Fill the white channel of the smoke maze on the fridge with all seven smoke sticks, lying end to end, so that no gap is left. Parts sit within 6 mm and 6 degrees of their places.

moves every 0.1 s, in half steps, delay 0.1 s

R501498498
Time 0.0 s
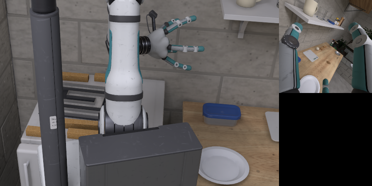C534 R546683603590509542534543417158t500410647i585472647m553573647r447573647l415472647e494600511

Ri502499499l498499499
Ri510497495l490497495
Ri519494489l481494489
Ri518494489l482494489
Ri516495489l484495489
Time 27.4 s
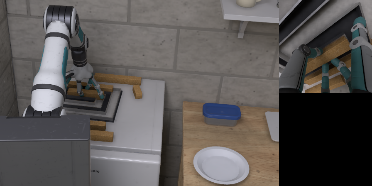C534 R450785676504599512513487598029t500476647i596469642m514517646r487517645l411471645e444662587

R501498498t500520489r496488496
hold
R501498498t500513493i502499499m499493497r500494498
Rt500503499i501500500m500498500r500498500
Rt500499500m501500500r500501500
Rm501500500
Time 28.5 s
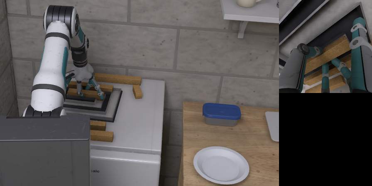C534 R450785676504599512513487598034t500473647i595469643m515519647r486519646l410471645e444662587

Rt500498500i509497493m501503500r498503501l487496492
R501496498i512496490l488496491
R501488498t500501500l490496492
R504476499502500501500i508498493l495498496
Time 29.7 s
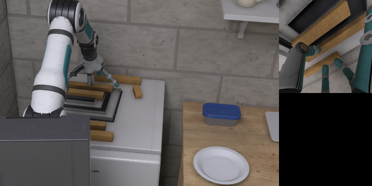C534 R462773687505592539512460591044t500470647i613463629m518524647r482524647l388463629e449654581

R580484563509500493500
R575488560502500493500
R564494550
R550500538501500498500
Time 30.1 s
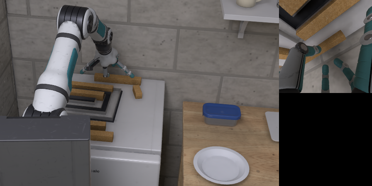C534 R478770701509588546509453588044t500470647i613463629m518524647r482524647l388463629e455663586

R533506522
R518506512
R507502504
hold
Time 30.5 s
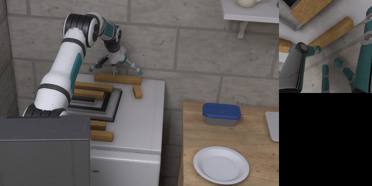C534 R486771708510588546509453588044t500470647i613463629m518524647r482524647l388463629e459670589

hold
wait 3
R498498501
hold
hold
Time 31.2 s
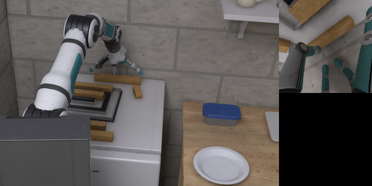C534 R486771708510588546509453588044t500470647i613463629m518524647r482524647l388463629e459671589

hold
R501504496494498502500
R500510494487498504500
R504520499483500507500
R504528505479500508500
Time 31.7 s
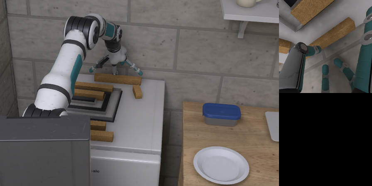C534 R486772708509590542509457590044t500470647i613463629m518524647r482524647l388463629e459673590

R503534512481498507500
R502534516485498506500
R503534512491500505500
R502534508497500503500
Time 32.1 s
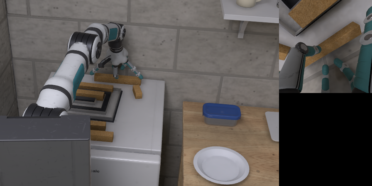C534 R486779710504596529510470595044t500470647i613463629m518524647r482524647l388463629e461692596

R501528504
R500520500
R499508498
R499502496
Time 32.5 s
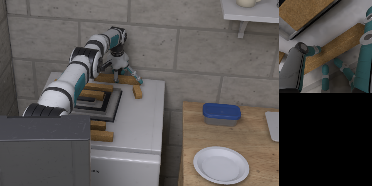C534 R487786711503596528510472596044t500470647i613463629m518524647r482524647l388463629e461705597

hold
hold
hold
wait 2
R498498494
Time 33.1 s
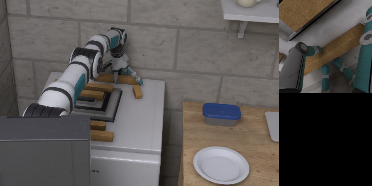C534 R487787711503596528510472595044t500470647i613463629m518524647r482524647l388463629e461705597

hold
R499496496
hold
hold
Rt500504500m498498500r502497500
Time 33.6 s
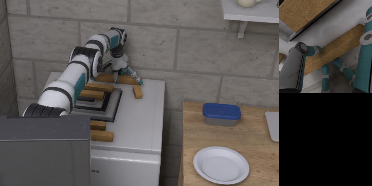C534 R487787711503596528510472595044t500470647i613463629m518524647r482524647l388463629e461704597

Rt500507500m496495500r504495500
Rt500510500m494492500r506492500
Rt500508500m494491500r507491500
Rt500503499m499498499r501498499
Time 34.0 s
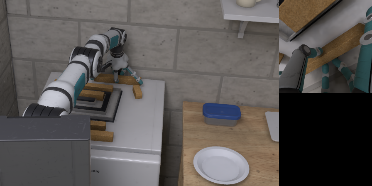C534 R487787711503596528510472595033t500476648i613463629m514521647r486520648l388463629e461704597

Rt500509494i497501503m497494495r503494495l503501503
Rt500515490i494502505m494490492r506489492l506502505
Rt500517490i494502505m493488493r507488492l506502505
R499492496i494502505m495489494r505488494l506502505
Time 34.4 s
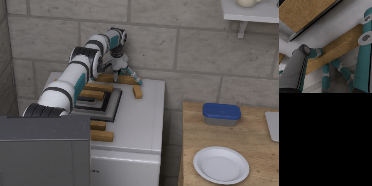C534 R487787711503596528510472596029t500477646i609464633m512519645r488519646l391465633e461704597

R501480496t500516492i494502505m496489495l506502505
R501464496i494502505m497489495l506502505
R500446494499498498500i494502504r503488495l506502504
R497438490501492496500i494502504l505502503
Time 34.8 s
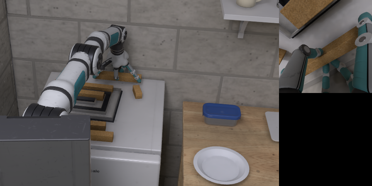C534 R487782711503596528510472595028t500477646i602466638m512519645r488519645l398467638e461700597

R496446480504484493500
R496458470507480490500t500517491i494502503m498489496l505502503
R497462466507478490500r502488495l506502503
R495464462508470485500
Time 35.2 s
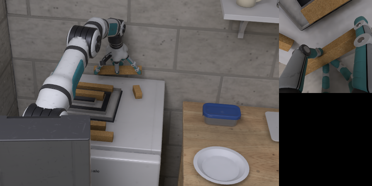C534 R486772707505595532497468595028t500477646i595469642m512518645r488518645l404469642e461682593

R497468451511462478500i495502502l504501502
R494470441509456474500m499488495l504501502
R494474433506450471500
R493480431502446470500
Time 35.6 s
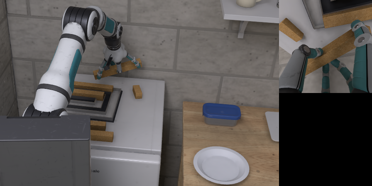C534 R486765697509591541464464586028t500477646i590471644m512518645r488518645l409471644e459662585

R493486429494446473500r501488495
R495492431490446478500
R497496437484448488500
R498500442481448497500m500488495r500487495
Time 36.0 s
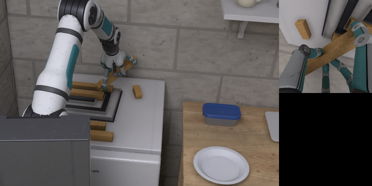C534 R485763682509590542427477564028t500477646i589471644m512518645r488518645l411471645e457649575

R499504444477448508500
R499510446476446517500
R500518450478448525500
R500524454481452528500
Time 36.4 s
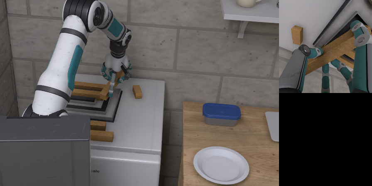C534 R484765670488596526409479535028t500477646i589471644m512518645r488518645l411471645e462648573

R500530463485460527500
R501534473488470524500m501488496r499487496
R500532484494484516500
R500526492498492507500
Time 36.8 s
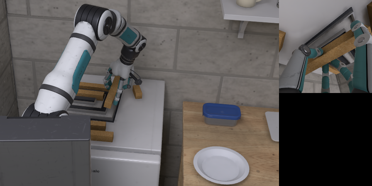C534 R484772663466593510407465514028t500477647i589471644m512518645r487518646l411471645e470657577

R499514496
hold
Rt500518490m502488496r499487495
hold
hold
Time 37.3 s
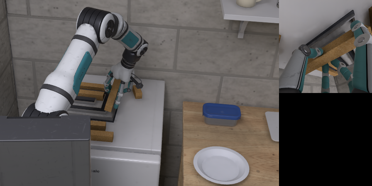C534 R484775662464593509408463512028t500477647i589471644m512518645r487517646l411471645e471660579

hold
hold
Rm503488496r498487495
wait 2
R500504500
R502510499
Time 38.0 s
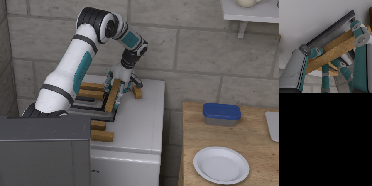C534 R484775662464593509408463512028t500476647i589471644m513517645r487517646l411471645e471660579

R502516499m503488497r497488496
R500518500502500501500
R499518498
R499518496
